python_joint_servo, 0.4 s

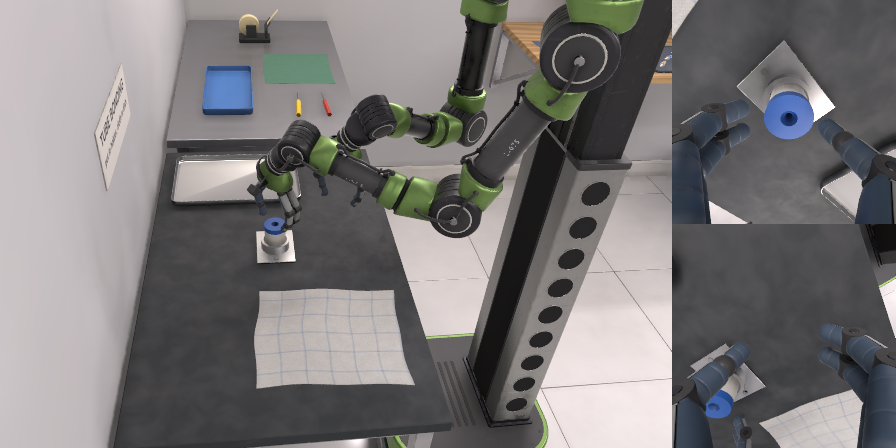R joints -34 -7 124 -35 -94 -127, 404 -78 117, 0 0 -100, -89 46 0, 61, tips 0 -39 145, 12 38 146, -12 39 146. L joints -24 15 93 15 -71 157, 563 -22 99, 0 0 -100, 69 -73 0, 61, tips 0 40 145, 12 -38 146, -12 -38 146. Torso joints 709. Base. Camera 616 1111 949, -14 -78 -61, -99 13 5
right.servo_j([-0.597, -0.131, 2.158, -0.604, -1.632, -2.223])
right.gripper.move(0.061)
right.move_thumb(0.000, -0.039, 0.145)
right.move_index(0.012, 0.038, 0.146)
right.move_middle(-0.012, 0.039, 0.146)
left.servo_j([-0.415, 0.269, 1.627, 0.266, -1.248, 2.745])
left.gripper.move(0.061)
left.move_thumb(0.000, 0.040, 0.145)
left.move_index(0.012, -0.038, 0.146)
left.move_middle(-0.012, -0.038, 0.146)
torso.move(0.709)
base.move(0.000, 0.000, 0.000)

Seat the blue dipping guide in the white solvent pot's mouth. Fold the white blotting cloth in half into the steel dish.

right.servo_j([-0.712, -0.015, 2.030, -0.600, -1.620, -2.225])
right.gripper.move(0.060)
left.servo_j([-0.258, 0.127, 1.857, 0.245, -1.322, 2.790])
left.gripper.move(0.060)
left.move_thumb(0.000, 0.039, 0.145)
left.move_middle(-0.012, -0.037, 0.146)
